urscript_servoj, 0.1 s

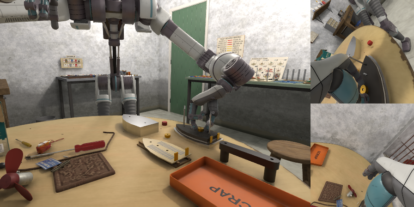R joints 81 58 -51 131 -127 93 -120, 614 -212 422, 0 0 -100, 100 0 0, 119, tips 21 -14 152, 30 130 154, 6 130 155. L joints 46 46 -35 86 93 -85 -120, 621 293 53, 26 -22 -94, 64 76 0, 10, tips 22 -36 153, 23 -79 154, 9 -54 92. Torso joints 503. Base. Camera 1235 -55 291, -95 25 -21, 25 97 0
servoj([1.4117, 1.0118, -0.8947, 2.2856, -2.2104, 1.6260, -2.0897]) # right
rq_move(0) # right
set_thumb([0.021, -0.014, 0.152]) # right
set_index([0.030, 0.130, 0.154]) # right
set_middle([0.006, 0.130, 0.155]) # right
servoj([0.8014, 0.8048, -0.6025, 1.5009, 1.6257, -1.4816, -2.0946]) # left
rq_move(233) # left
set_thumb([0.022, -0.036, 0.153]) # left
set_index([0.023, -0.079, 0.154]) # left
set_middle([0.009, -0.054, 0.092]) # left
set_torso([0.503])
set_base([0.000, 0.000, 0.0000])

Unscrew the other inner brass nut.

servoj([1.4109, 1.0128, -0.8941, 2.2849, -2.2100, 1.6241, -2.0903]) # right
servoj([0.8055, 0.8032, -0.6053, 1.4974, 1.6265, -1.4884, -2.0961]) # left
rq_move(255) # left
set_thumb([0.022, -0.042, 0.151]) # left
set_index([0.023, -0.077, 0.153]) # left
set_middle([0.009, -0.054, 0.089]) # left
set_base([0.000, 0.000, -0.0002])
